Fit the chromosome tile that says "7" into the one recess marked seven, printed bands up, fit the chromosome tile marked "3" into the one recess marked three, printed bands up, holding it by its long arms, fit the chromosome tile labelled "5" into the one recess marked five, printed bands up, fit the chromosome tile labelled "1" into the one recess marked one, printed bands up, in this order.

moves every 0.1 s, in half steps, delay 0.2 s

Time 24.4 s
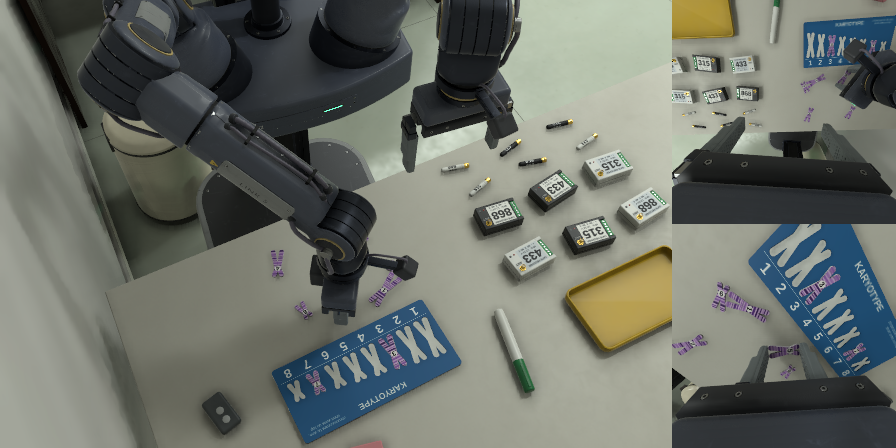C558 R496747367499600501500501400044e435654400 L532694402500600500405500468110e540616478

R514510425498442500500e523570479
R508518448498458500500e523554487
R505520470498472498500e518534493
R503518486
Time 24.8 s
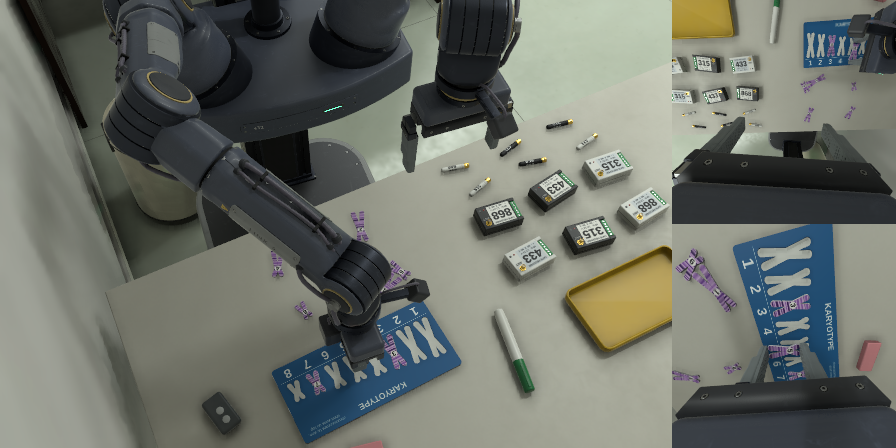C558 R499749351499600501541501409044e440667395 L532694402500600500405500468110e540616478

R502514496
hold
hold
hold
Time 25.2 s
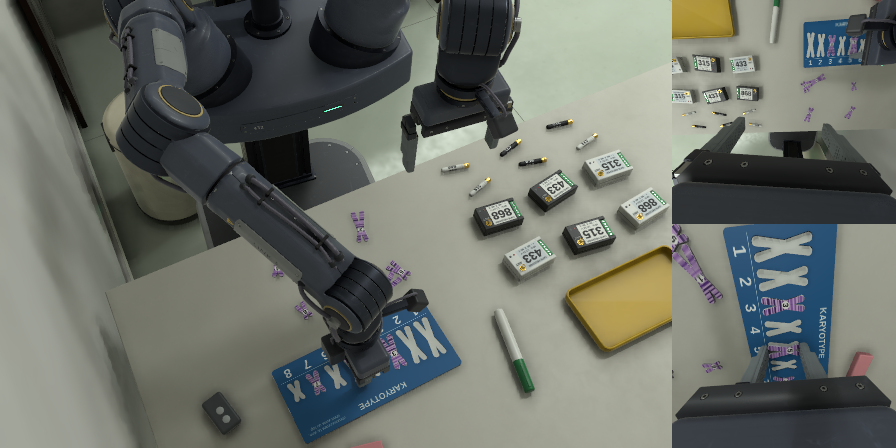C558 R500752349499600500546500411044e441670395 L532694402500600500405500468110e540616478

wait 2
R498500502500498500500
R498502504
R498504504
R500504502
hold
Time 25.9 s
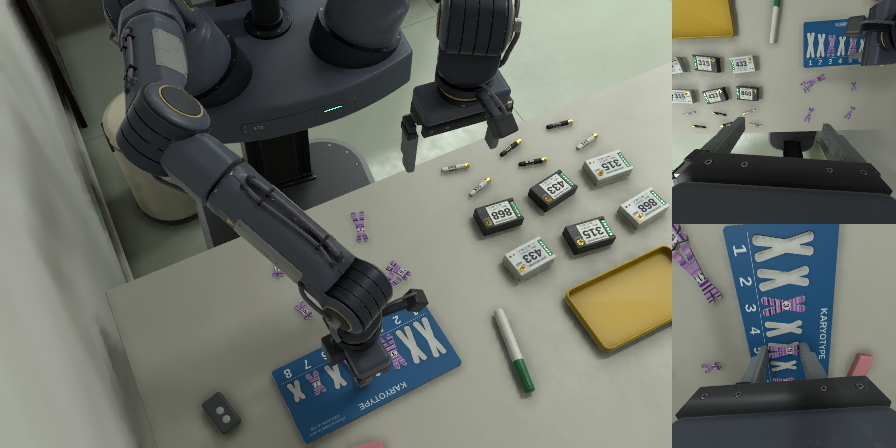C558 R500753349499600500547500411044e441670395 L532694402500600500405500468110e540616478

R498502502
hold
R498500502
hold
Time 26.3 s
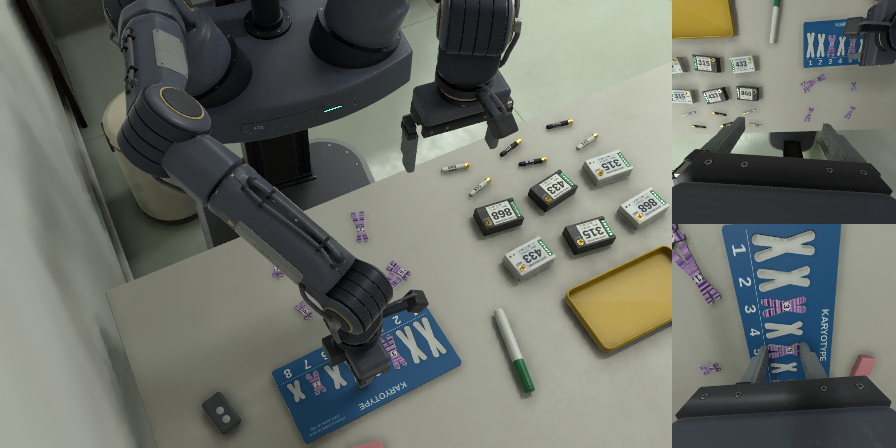C558 R500754349500600500546500411044e441670395 L532694402500600500405500468110e540616478

hold
hold
hold
R500498502
R500500502
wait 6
R500500502500500500510
R500500502500500500508
hold
hold
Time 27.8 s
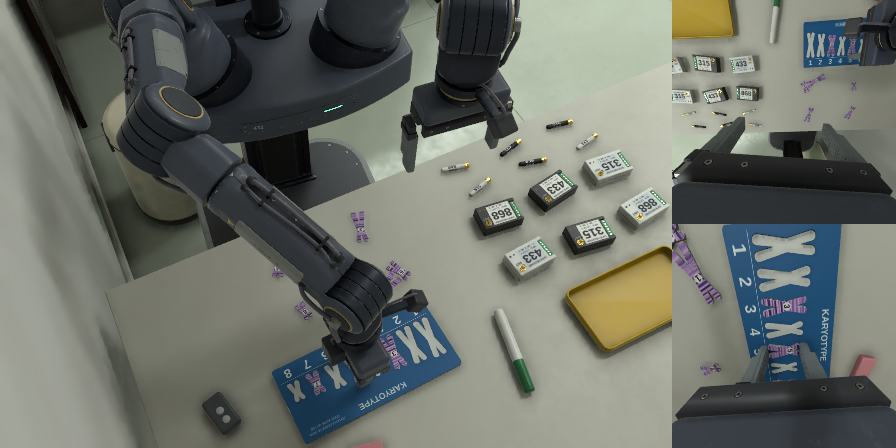C558 R500754349499600500546500411046e441670395 L532694402500600500405500468110e540616478

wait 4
R498494502 L496508500500504500460
R496486502500502500500 L492520496500510500460
R492470504500506500500 L485538489500522500460
R486456511500512500500 L479554483500530500500
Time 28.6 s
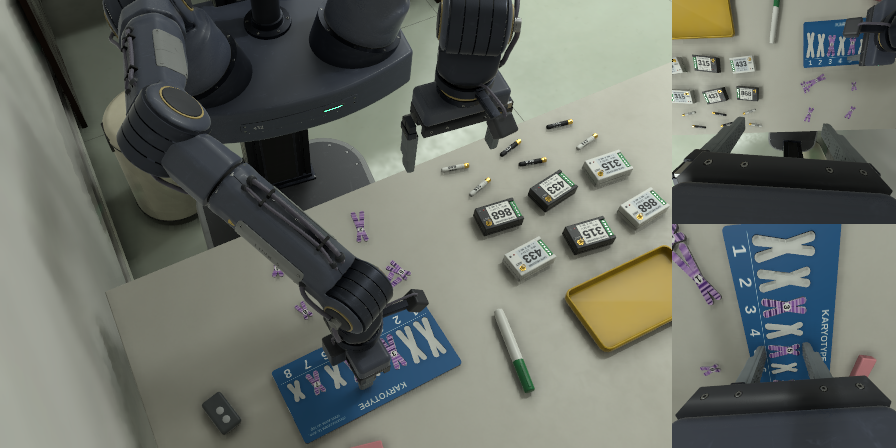C558 R500753349499600500546500411052e441669395 L532695402500600500405500470110e540616477

R475442519500524500500 L473570477500538500460
R461436526500534500500 L471580475498542500460
R449432532500546500500 L469586473498546500460
R442432539502552500500 L467586474498548500500
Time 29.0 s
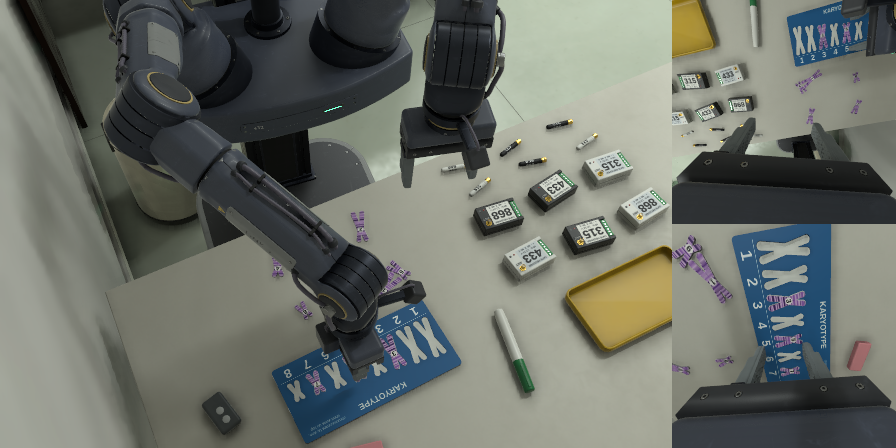C558 R496744352499600500535500406052e435660397 L528707397500600501400500492066e540620468

R440434541502554500500 L469582473500546500500
R440432541500554500500 L469584473500546500500
R440432541500554500500e446438541 L471590471500546500500
R442434541502554500500e450444542 L469590471498546500500
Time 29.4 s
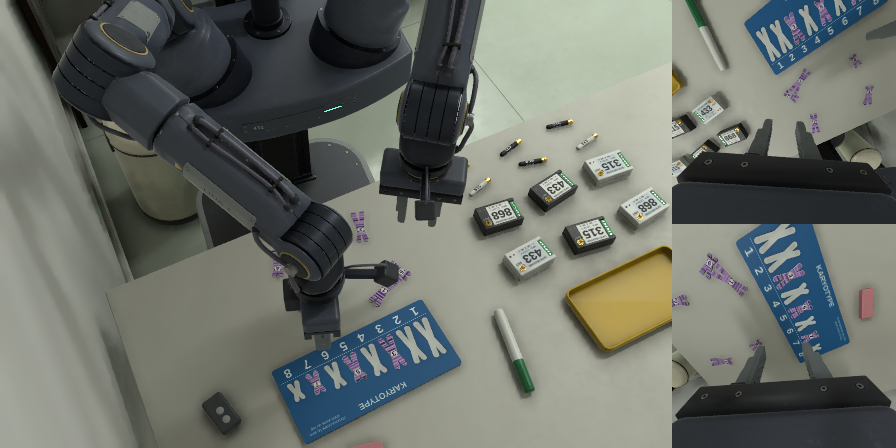C558 R485731359500600500500500400052e423644404 L521725392500600501403500525033e539628455

R448440537502550500500e458452540 L471586475498542500500
R453446532502542502500 L477578479498536500500
R467462524502530502500 L485558487498524500500
R479476515500518500500 L490540492498516500500
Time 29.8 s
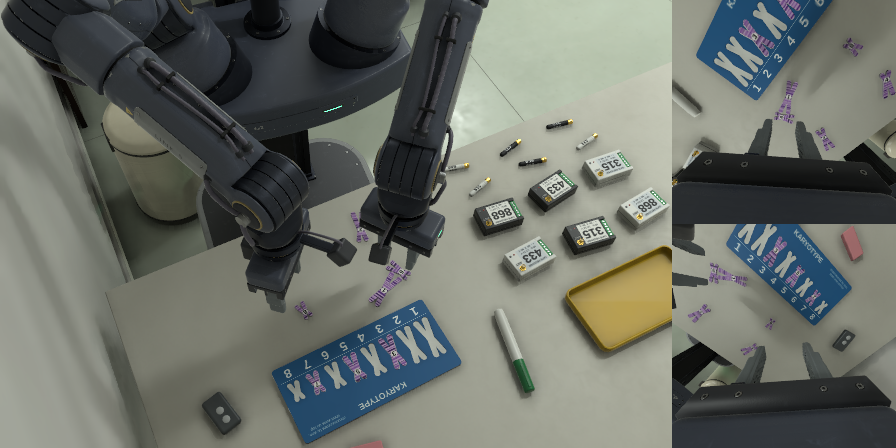C558 R473718367500600500464500407052e414633413 L515743386500600501416500554033e537639444

R490488508500508500500 L494518496
hold
L500498502500500500500
R502500502500500500500
